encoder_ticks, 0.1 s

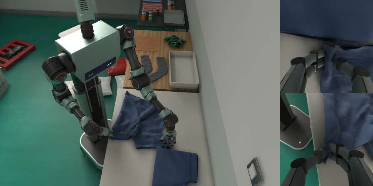R joints -26 -4 111 28 -85 -43, 276 -105 43, 3 51 -86, 77 54 34, 0, tips 0 -4 144, 12 9 146, -12 9 146. L joints 33 -8 44 -3 -69 46, 597 143 19, 13 -7 -99, -75 -66 -5, 9, tips 0 18 145, 12 -8 147, -12 -8 147. Torso joints 832. Base. Camera 960 -512 1336, -47 47 -74, 70 71 1
1752,2008,3315,2361,1080,1560,0,0,-4,144,12,9,146,-12,9,146,2422,1959,2547,2011,1260,2574,9,0,18,145,12,-8,147,-12,-8,147,832,0,0,2048

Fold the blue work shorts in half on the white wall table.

1753,2008,3315,2361,1079,1561,0,0,23,126,12,-12,135,-12,-13,135,2422,1959,2540,2010,1266,2575,0,0,14,145,12,-2,147,-12,-2,147,832,0,0,2048
